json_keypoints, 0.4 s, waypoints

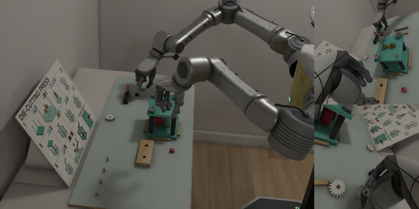R 728 -223 53, 7 -2 -100, 60 80 2, 9, tips 17 34 122, 18 71 124, 7 48 70, -11 46 62. L 594 236 232, 0 0 -100, -65 76 0, 31, tips 15 -27 134, 26 -74 135, 7 -74 135, -11 -43 71. Base. Camera 562 1414 958, 6 -86 -51, -99 -10 5
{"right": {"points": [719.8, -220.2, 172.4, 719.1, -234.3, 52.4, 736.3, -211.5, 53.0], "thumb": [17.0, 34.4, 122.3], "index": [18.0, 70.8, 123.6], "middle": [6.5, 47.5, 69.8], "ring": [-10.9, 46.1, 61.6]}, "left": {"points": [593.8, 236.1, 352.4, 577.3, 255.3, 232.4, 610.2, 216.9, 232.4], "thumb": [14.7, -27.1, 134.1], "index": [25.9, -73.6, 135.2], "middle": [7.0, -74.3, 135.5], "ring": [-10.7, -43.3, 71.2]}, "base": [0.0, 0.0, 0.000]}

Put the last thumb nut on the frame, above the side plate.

{"right": {"points": [742.2, -263.2, 170.3, 720.0, -250.7, 52.6, 734.5, -237.0, 53.0], "thumb": [18.1, 38.8, 120.2], "index": [18.1, 67.8, 122.7], "middle": [6.5, 47.6, 70.1], "ring": [-10.9, 46.2, 61.1]}, "left": {"points": [593.8, 235.9, 352.5, 577.2, 255.1, 232.5, 610.2, 216.7, 232.4], "thumb": [14.2, -27.0, 134.1], "middle": [7.0, -74.6, 135.5], "ring": [-10.7, -43.3, 71.3]}}
